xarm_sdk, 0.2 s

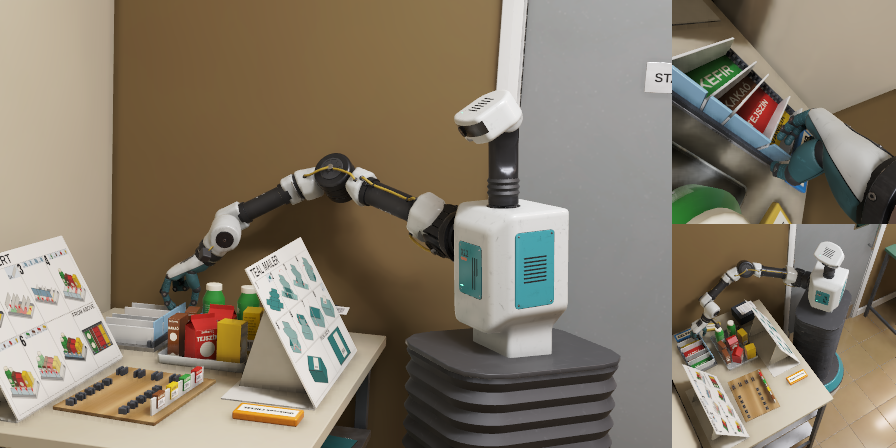R 524 -633 923, -4 -13 -99, 84 -54 3, 34, tips 15 22 124, 24 71 125, 6 71 125, -10 41 64, -22 39 58. Base. Camera 1089 1562 1470, -40 -90 -14, -92 40 5
arm.set_servo_cartesian([524.2, -633.3, 922.7, 178.1, 7.5, 56.9])
arm.set_gripper_position(300)
arm.move_thumb(14.6, 22.1, 124.5)
arm.move_index(24.1, 70.7, 125.3)
arm.move_middle(6.3, 71.2, 125.0)
arm.move_ring(-9.8, 40.8, 63.8)
arm.move_little(-21.8, 39.4, 58.3)
base.move(0.0, 0.0, 0.0)

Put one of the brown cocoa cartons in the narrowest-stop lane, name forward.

arm.set_servo_cartesian([522.1, -630.6, 937.6, 178.9, 9.1, 55.8])
arm.move_thumb(14.7, 22.2, 124.5)
arm.move_index(24.4, 70.8, 125.0)
arm.move_middle(6.3, 71.3, 125.1)
arm.move_ring(-9.9, 40.8, 65.1)
arm.move_little(-20.9, 39.5, 59.1)
base.move(-0.1, 0.1, 0.0)
